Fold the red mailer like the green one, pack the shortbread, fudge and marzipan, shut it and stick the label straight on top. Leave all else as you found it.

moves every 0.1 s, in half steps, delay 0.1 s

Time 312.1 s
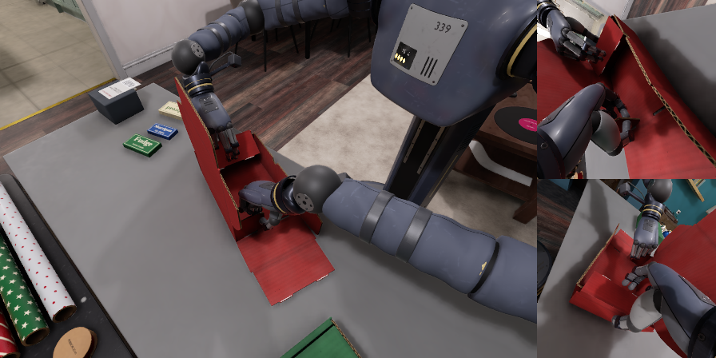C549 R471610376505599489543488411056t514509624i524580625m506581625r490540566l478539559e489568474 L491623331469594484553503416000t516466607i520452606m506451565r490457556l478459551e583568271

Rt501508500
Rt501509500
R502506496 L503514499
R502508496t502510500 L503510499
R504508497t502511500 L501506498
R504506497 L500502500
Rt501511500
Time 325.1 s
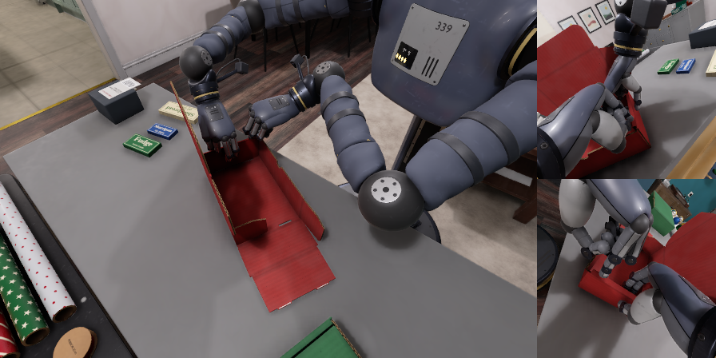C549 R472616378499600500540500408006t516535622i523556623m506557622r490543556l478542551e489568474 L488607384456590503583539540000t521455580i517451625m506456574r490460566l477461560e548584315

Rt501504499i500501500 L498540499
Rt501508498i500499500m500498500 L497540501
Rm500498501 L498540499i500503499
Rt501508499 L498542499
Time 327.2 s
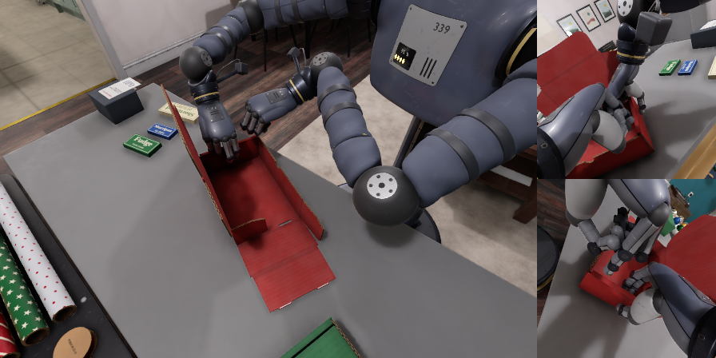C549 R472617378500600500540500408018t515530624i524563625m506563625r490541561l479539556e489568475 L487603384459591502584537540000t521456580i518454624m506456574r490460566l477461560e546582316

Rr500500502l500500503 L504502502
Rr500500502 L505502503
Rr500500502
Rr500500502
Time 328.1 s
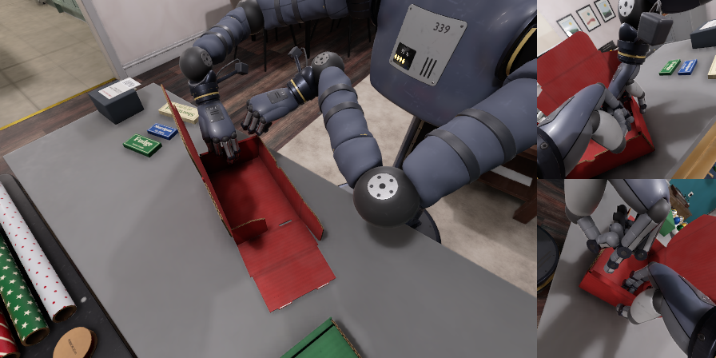C549 R472617378500600500540500408015t515532625i524561626m507562625r490540566l478539559e489568475 L489602381459591502584537540000t521456580i517453624m506456574r490460566l477461560e549582311

Rt500505500i500494500m500496501 L533482438497510496500
R500502509t500501500i500494500m500495500 L532484449495520493500
R492502523i500496499m500494499 L531486455491530488500
R486502534t500503499m500498499 L530488461490536485500
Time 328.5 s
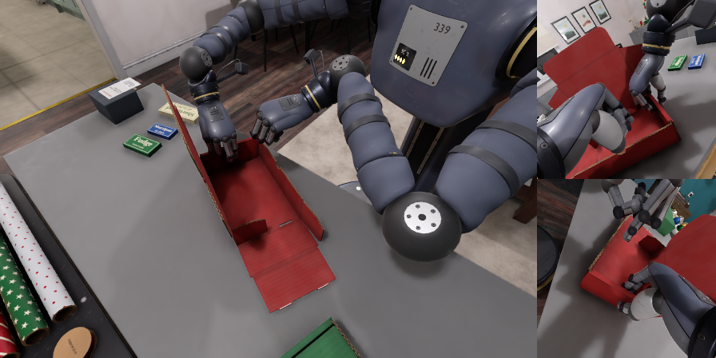C549 R472617379500600500540500409007t515535625i525556627m507558626r490540566l478539559e490568476 L496598368462593503589535529000t521456580i517453624m506456574r490460566l477461560e557577295

R482502538t501510497i498494498m499497498e500494504 L527490467491536486500
R484502534t502517494i498493497m499495497r500500497l501500497 L526490469491534486500
R487500529t502520493i497490496m499491496 L526492469491534486500e549456442
R494500520r500500497 L526490469491534488500
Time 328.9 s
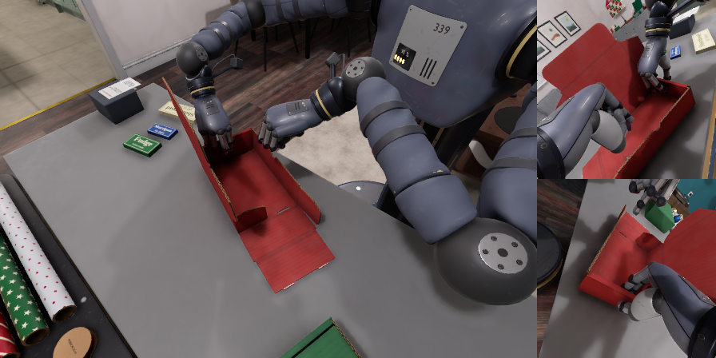C549 R468617386499600500540500408005t514536624i524555626m506557625r490540564l479539558e492566481 L502596360474596505596526501000t521456580i517453624m506456574r490460566l477461560e567568281

Rt503518494r500500497l501501497 L526490469491534488500
R502502501 L519494476494526490500
Rr500500497 L509498491498512495500
Rr500500497l500500498
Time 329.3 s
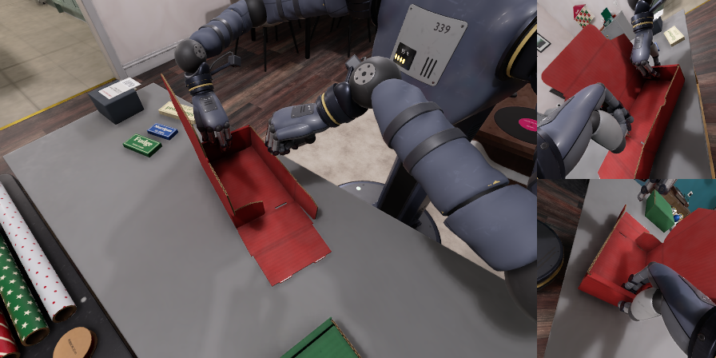C549 R467617388499600500540500408004t514536624i523555626m506556625r491540561l479540554e492565481 L506594354482598504596518479000t521456580i517453624m506456574r490460566l477461560e574562274

L501502503498500499500
L502502501
Rr499501498l500501498
hold
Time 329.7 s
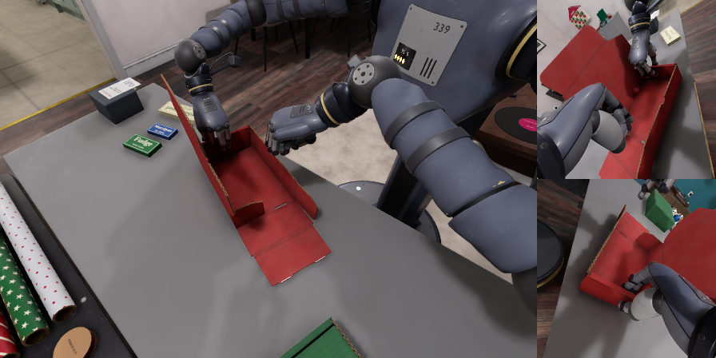C549 R467617388500600500540500408004t514536624i523555626m506556625r490540557l479540552e492565481 L506594354483598504596518479000t521456580i517453624m506456574r490460566l477461560e574562274

hold
R502498501r500502499l500501499
hold
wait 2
Rt501509497i499495498m500496498 L515506485496514498500
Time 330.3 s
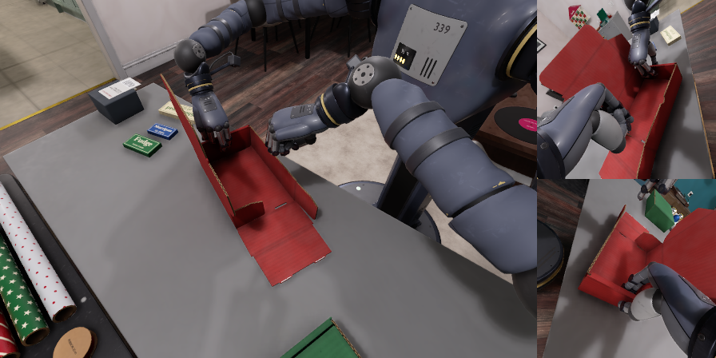C549 R467616388500600500540500408004t514536624i523555626m506557625r490542556l478542551e492565481 L506594354483598504596518479000t521456580i517453624m506456574r490460566l477461560e574562274

Rt500499500i500499500m500499500 L529510468493528496500
R504498500502500501500t500498500i500502500m500501500 L535510460493532496500
R504496500t500498500i500503500m500503500 L534510462493530496500
R502494501502500501500t500497500i500504500m500504500 L532510462491530495500
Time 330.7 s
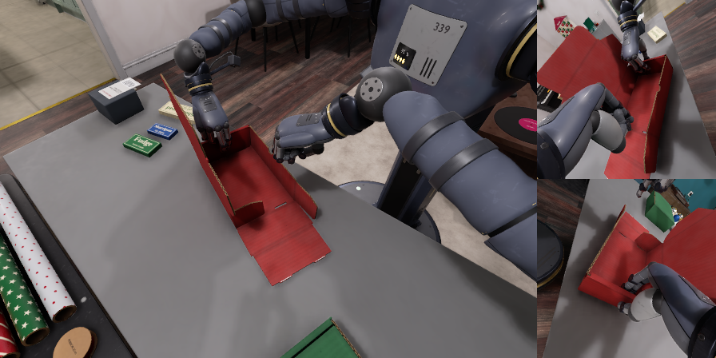C549 R467616388499600501540501408009t514533625i523556626m506558626r490542556l478542551e492565481 L512596346486599502591514460000t521456580i517453624m506456574r490460566l477461560e587559267

R502494501504500502500t501494500i500509500m500508500r500499502l500499501 L531510464491532495500
R504490500504502502500t501486500i500514500m500515500r500497503l500498505 L533510463493532496500
R504482500t501482500i500519500m500518500r500498506l500499504 L534510462492532498500
R502462501502500501500i500515500m500514500r500499504l501498504 L532508461490532497500
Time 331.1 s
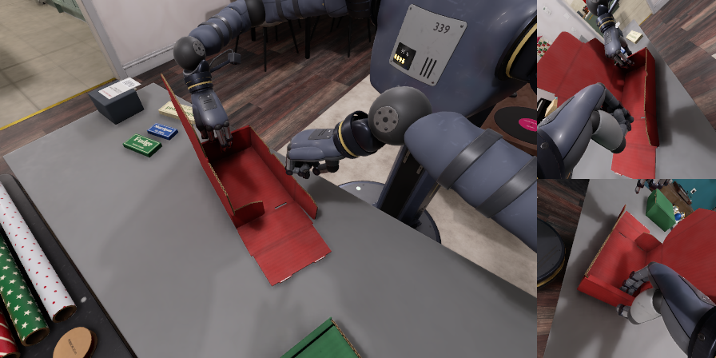C549 R467614388499600503540503408030t514524625i523568626m507570626r490540558l478540554e491564481 L518598338489599499579508439000t521456580i517453624m506456574r490460566l477461560e599555263

R502446501r500500503l501499504 L532510462491530495500
R503442499r500500502l501499504 L531510464491530495500
R505448496r500500502 L530510466493530496500e517494498
R509462484498502499500r500500502 L519506481495520497500e506494497
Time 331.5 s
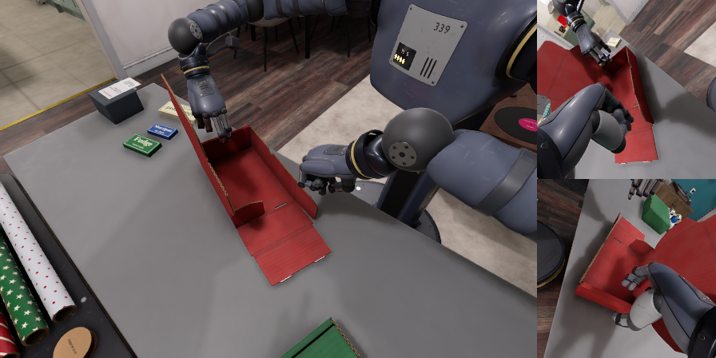C549 R467603387498600503540504408052t515513625i523580626m507580626r490540563l479539558e490560480 L525599329491599495563502422000t521456580i517453624m506456574r490460566l477461560e608553262

R513478471496504498500r500500502
R515494463496504498500r500500502 L502502501
R517508459496504498500
R519520460498504499500
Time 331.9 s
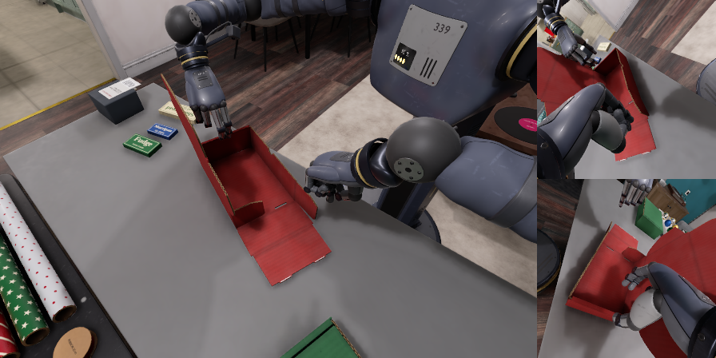C549 R469598380500600501538501407053t515513625i523580626m507580626r490540565l479539559e488561475 L526600327492599494558500418000t521456580i517453624m506456574r490460566l477461560e608552262

R517530464
R515538467497502501500e490518463
R512542473497504501500e492514468
R510526485e493512471
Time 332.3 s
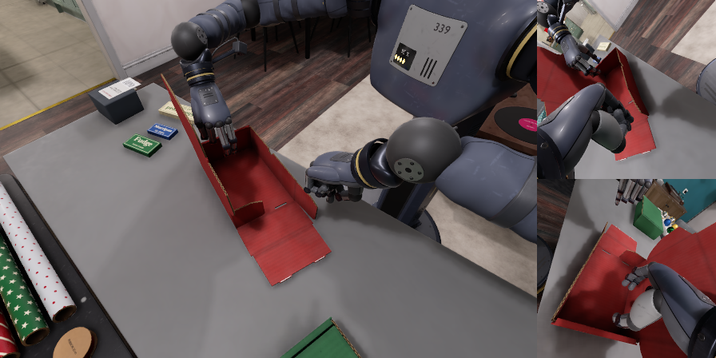C549 R472605372500600500536500407053t515513625i523580626m507580626r490540566l479539559e487563470 L526600327492599494558500419000t521456580i517453624m506456574r490460566l477461560e608552262

hold
R504500502
hold
hold
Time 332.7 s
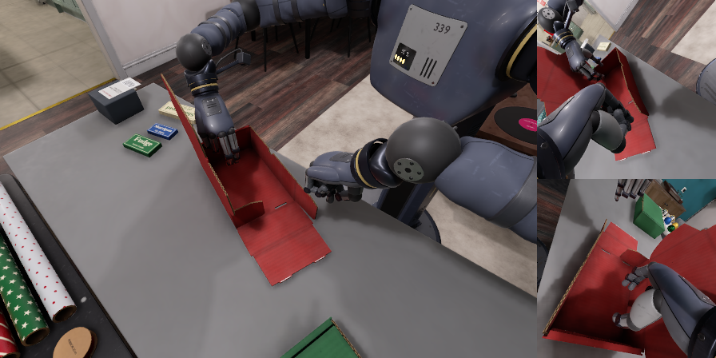C549 R473607371500600500535500406052t515513625i523580626m507580626r490540566l479539559e487564470 L527600327492599494558500419000t521456580i517453624m506456574r490460566l477461560e608552262

hold
Lt500500502i500496501
Lt499502517i498482504
Lt497518538i497462504l501500500
Lt495547540i498452500
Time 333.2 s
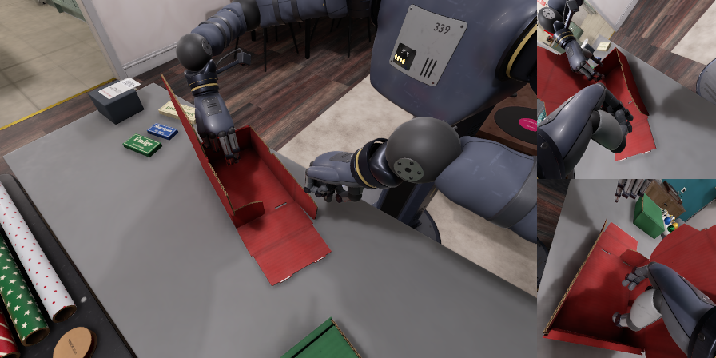C549 R473607371500600500535500406052t515513625i523580626m507580626r490540566l479539559e487564470 L527600327492599494558500418000t520458599i516437628m506456574r490460566l478461560e608552262

Lt496550525i500458496l501500500
Lt497537506l501500500
Lt499517498
hold
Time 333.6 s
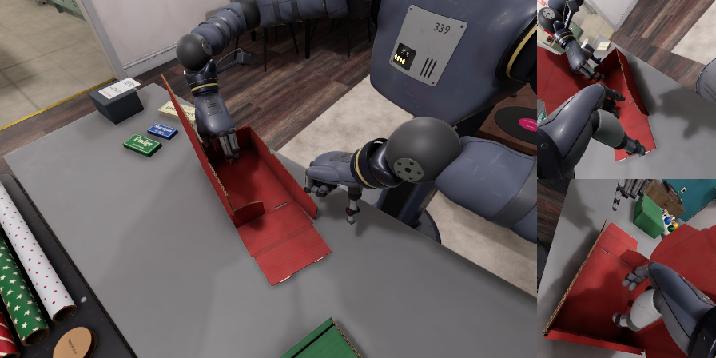C549 R473607371500600500535500406052t515513625i523580626m507580626r490540566l479539559e487564470 L526600327492599494558500419067t515509624i516397625m506456574r490460566l479461560e608552262

hold
hold
R504532502500496500500t500492500i500509500m500508500 L508514511500498500500t500491501i500508501
R506564501500492500500t500490500i500511500m500510500 L515528519t499485501i499512501
